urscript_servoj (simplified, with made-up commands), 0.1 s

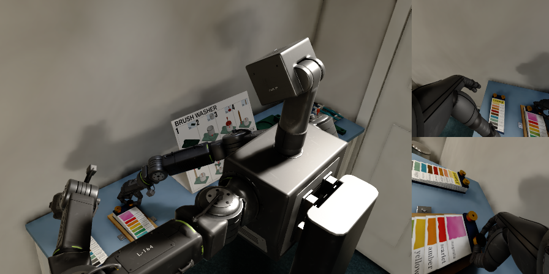R joints 54 7 -86 48 51 -30 18, 600 14 42, 0 0 -100, 82 58 0, 10, tips 14 23 91, 15 54 92, 5 37 59, -8 35 51, -18 34 46. L joints 91 90 -99 129 -118 48 -85, 461 303 331, 17 -56 -81, -84 -51 18, 81, tips 12 11 103, 20 -89 104, 5 -90 106, -8 -34 55, -18 -33 50. Torso joints 864. Base. Camera -281 721 1157, 51 -64 -58, -74 -66 8
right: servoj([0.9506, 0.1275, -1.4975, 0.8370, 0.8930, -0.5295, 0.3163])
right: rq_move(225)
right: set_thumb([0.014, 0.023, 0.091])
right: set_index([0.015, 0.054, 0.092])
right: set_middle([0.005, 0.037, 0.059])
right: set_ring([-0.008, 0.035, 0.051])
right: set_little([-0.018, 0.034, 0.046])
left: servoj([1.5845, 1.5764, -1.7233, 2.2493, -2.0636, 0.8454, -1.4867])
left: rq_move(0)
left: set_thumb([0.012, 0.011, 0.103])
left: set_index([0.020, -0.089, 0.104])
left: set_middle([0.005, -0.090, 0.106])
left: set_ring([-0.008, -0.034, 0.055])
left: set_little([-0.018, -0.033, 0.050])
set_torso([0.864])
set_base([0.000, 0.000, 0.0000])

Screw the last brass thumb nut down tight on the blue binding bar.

right: servoj([0.9505, 0.1274, -1.4977, 0.8387, 0.8893, -0.5307, 0.3204])
right: rq_move(215)
right: set_thumb([0.016, 0.020, 0.090])
right: set_index([0.015, 0.058, 0.092])
right: set_ring([-0.008, 0.035, 0.050])
left: servoj([1.5846, 1.5773, -1.7232, 2.2499, -2.0632, 0.8452, -1.4871])
left: set_thumb([0.012, 0.010, 0.103])
left: set_index([0.020, -0.089, 0.105])
